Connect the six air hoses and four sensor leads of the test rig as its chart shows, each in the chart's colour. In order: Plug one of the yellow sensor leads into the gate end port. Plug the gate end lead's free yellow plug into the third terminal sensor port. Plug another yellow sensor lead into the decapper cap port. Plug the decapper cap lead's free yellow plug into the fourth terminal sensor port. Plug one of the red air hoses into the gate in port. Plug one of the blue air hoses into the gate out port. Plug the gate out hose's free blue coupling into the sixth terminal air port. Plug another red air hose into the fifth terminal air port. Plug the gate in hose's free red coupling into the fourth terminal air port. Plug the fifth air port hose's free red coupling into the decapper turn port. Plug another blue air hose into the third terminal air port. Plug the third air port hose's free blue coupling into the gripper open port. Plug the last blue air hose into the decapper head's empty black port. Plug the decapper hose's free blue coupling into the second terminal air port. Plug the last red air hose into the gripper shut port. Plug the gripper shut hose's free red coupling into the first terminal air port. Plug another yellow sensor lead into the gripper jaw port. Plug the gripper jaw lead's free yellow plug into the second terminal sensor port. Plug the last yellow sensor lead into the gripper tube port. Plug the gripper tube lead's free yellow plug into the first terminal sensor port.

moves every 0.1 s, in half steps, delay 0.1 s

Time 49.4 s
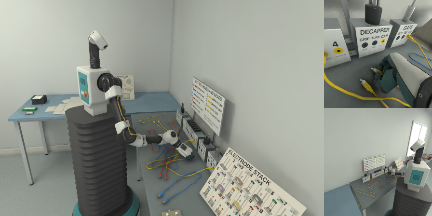C521 R552709563526591534580500440000t518537604i519556606m507543570r490540562l479539556e449650525

Rt503518490m500500497r500500497
Rm500500497r500500497l500500498
R498502502
Rm500500497r499501498l500501498
hold
R498500502
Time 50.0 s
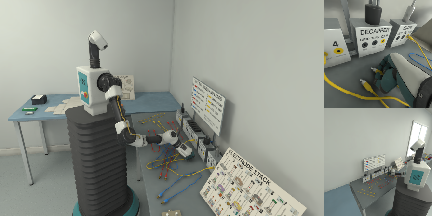C521 R552709563526591534580499440000t518537604i519556606m507543565r490541558l479540552e449650525

R498496502m500501498r500501499l500501499
R498488502
R498480502
R500472502t502515492i503484490m500501499r500501499l500501499
R500460502t502510495i502488494m500501498r500501498
R500448500t501507497i501491496l500501499
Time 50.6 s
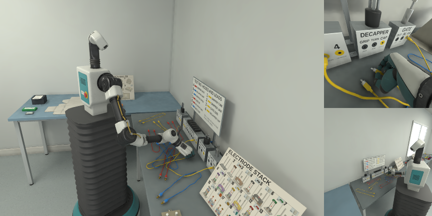C521 R552705563525591534580500440000t518537605i519556607m507545563r490542556l478541551e450647522

R498436496m500500499r499501499
R498434492i501491495
R496446488
R496462488
R496478492
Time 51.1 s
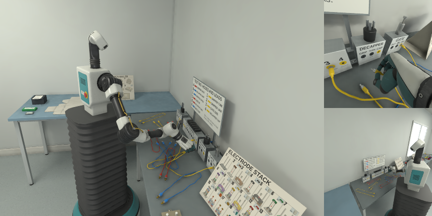C521 R552693561526591534580500440000t518536605i519556608m507545562r489543555l478542550e456633510

hold
hold
R500496502
hold
hold
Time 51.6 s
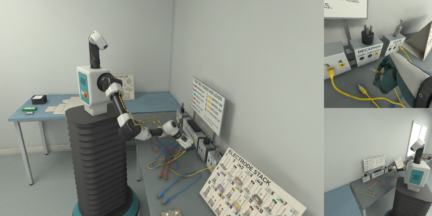C521 R551691560526591534580500440000t518536605i519556608m507545562r489543555l478542550e457630509

hold
R504496490500502500500
R509494480500508500500
R515496467498524500500
R515502463498544500500
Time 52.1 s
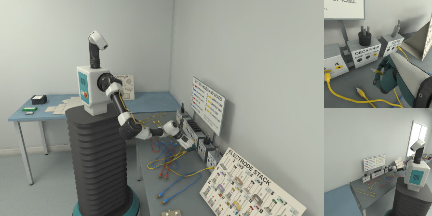C521 R553690556527591532576500435000t518536605i519556608m507545562r489543555l478542550e458628508

R519510465500560500500
R521516471500566500500t502509496i502490494m500500501
R527518483500562500500t503511494i503488492
R528518495498554500500t503514493i503486491
R528514505498542500500t503516491i504485489
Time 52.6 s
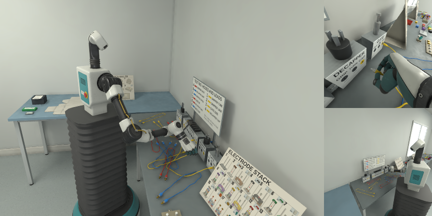C521 R559694549539591516537500407000t519536605i519556607m507545562r489543555l478542550e459647527

R524512507498530500500t502518490i504483488
R520508507500516500500t502517490
R516506505t502512494i503487492m500500499
Rt502508496i502491494r500501499
R504498500t502507497i502492495r500501500
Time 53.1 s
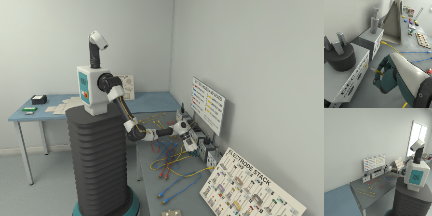C521 R564697550540591510524500403000t519536605i519556607m507545562r489543555l478542550e463651540

hold
Rm500500501
hold
hold
R504496502500496498500
R510496502500492498500
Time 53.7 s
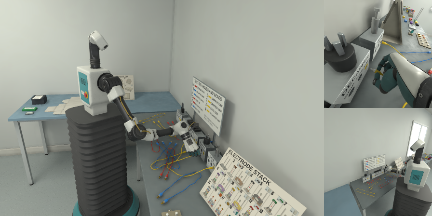C521 R565697550541591510524500403000t519536606i520556608m507545562r490544555l478542550e463651540

R514496502
R514496504
R512496506
R510496506
R510494504
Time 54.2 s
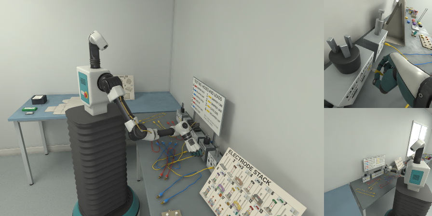C521 R568697550541590512527500404000t519536606i520556608m507545563r490544555l478542550e465651542

R508492502
R510488506500508500500t501509496i501490494
R512488508500516500500t502511494i502488492
R514490509500520498500t502514492i502486490
R516492507498522498500t504516491i504485490
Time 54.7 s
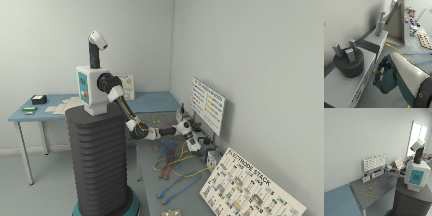C521 R570696551541591509521500402000t517536606i519556607m507545563r490544555l478542550e468651547

R520492507498522498500t504518489i504483488
R520492507500520500500t505520488i504481486
R518490505
R514490505500506498500
R512492504i504481485
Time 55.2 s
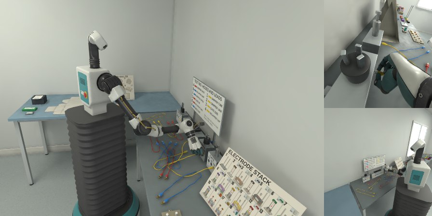C521 R571696551542591503507500400000t515536605i519556608m507545563r490544555l478542550e472650554

R510494504
hold
R510492502
hold
hold
R514492502500494500500t508519489
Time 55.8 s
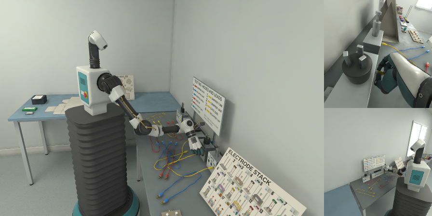C521 R572696552542591502506499400000t515536605i519556608m507545563r490544555l478542550e472650555

R518492499500488500500
R518490499
R516488499500494498500
R514488504t505519488i504481486
hold
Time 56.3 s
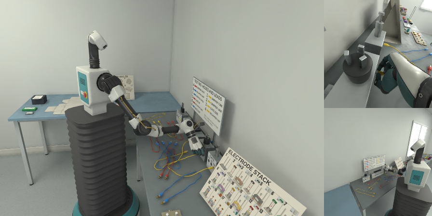C521 R572696551542591505512500401000t515536605i519556608m507545563r490544555l478542550e471650553

hold
R512492504
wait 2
R508494502500490498500
R502494500500480498500
R496496498500476500500
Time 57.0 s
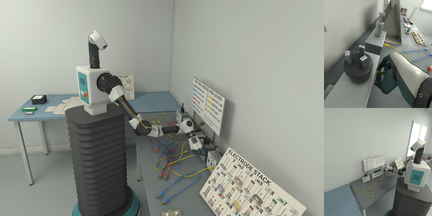C521 R573696551542591506516499401000t514537605i519556608m507545563r490544555l478542550e470650550

R490496496500480500500t504515492i503485490
R494496498500488500500t501505497i501494497
R498496500500494500500t499499500i500501500
R500496502t498497501i499503500
Rt498495501i499505500
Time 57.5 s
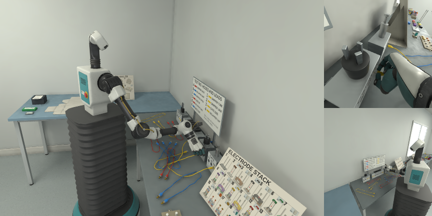C521 R572696551541591511527499404001t515535605i519557608m507545563r490544555l478542550e468650545

Rt500492502i499508499m500499505r500498504l500498504
Rt502494501i499506500m500498507r501496505l500499503
R498492500t503499500i500503500m500499508r500499505l501498506
R496484500m500500506r500499503l501499502
R494474500m500500505r500500502l501498503
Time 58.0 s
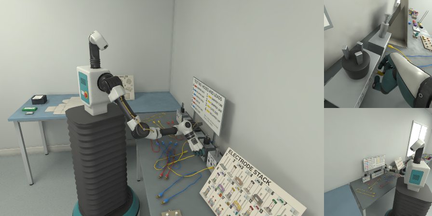C521 R572696551541591511527500404010t517529607i518565608m507543570r490541561l478540555e468650545

R490468500t501499500i500501500r500500502l501499503
R482466497t500498500r500500502
R470466497500498500500r500500502
R450468504500492500500t500499500r500500502l500500501
R433472516500484500500r500500502
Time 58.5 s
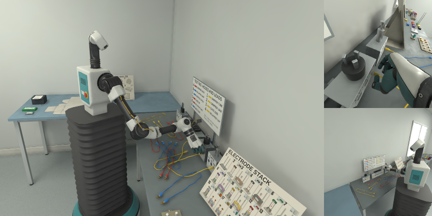C521 R568689551541591511528499404011t517528606i518566608m507543574r490541564l479539558e465648536

R419484537500480500500l500500501
R414496555500478500500
R414510565500478500500
R420520563500478502500
R436532554500480502500
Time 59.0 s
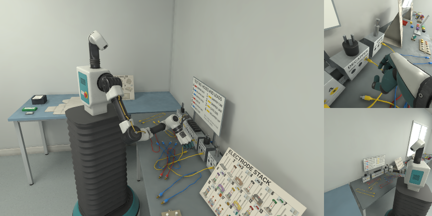C521 R549688561539590518544499410011t517528606i518566608m507543574r490541565l479539560e452651529

R452540544502482500500
R471544533502486500500
R487540520500492500500r500499501
R498528512
R502518508
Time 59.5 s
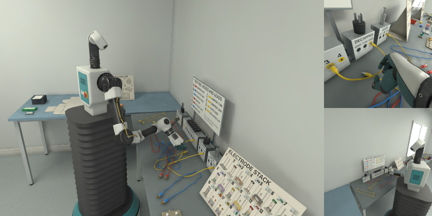C521 R540698569536591522553499415011t517528606i518566608m507543574r490540566l479539560e443658535

R502508506
hold
hold
hold
R508504506500498500500t500502499i500498499
R518510509t501507498i501493497m500500498r500501498l500501498
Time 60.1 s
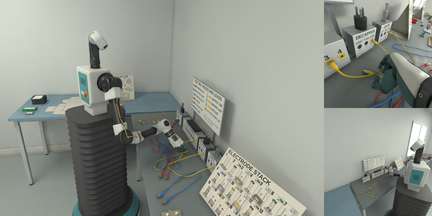C521 R541700570536591522553499416011t517528606i518566608m507543574r490540566l479539560e443658536

R526520513t500503499i500497499m499500500r500500499l500501500
R529526515502498500500t501508498i501493497m500500498r500501498l500501498
R522532513t500500501i500499501m500500501r500500501l500500501
R514530507t500498502i500503502m500500501
R504526502
